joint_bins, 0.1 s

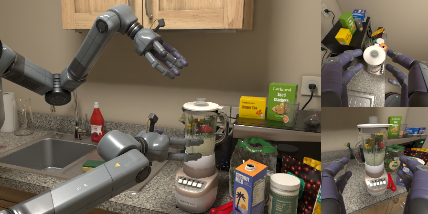R joints -17 33 -5 121 -129 21 -112, 618 -106 256, 86 46 -21, 47 -88 0, 135, tips 22 -77 176, 22 77 176, -22 77 176, -22 -77 176. L joints 48 32 -37 125 47 -85 114, 673 15 478, 60 -47 -64, -62 -79 -1, 64, tips 22 42 176, 22 -42 176, -22 -42 176, -22 42 176. Torso joints 853. Camera 191 -967 594, 38 90 -22, 92 -39 0

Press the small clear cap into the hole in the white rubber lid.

126 129 129 130 128 128 128 228 128 128 128 128 128 128 128 128 128 128 128 128 127 129 130 130 129 127 128 109 128 128 128 128 128 128 128 128 128 128 128 128 128
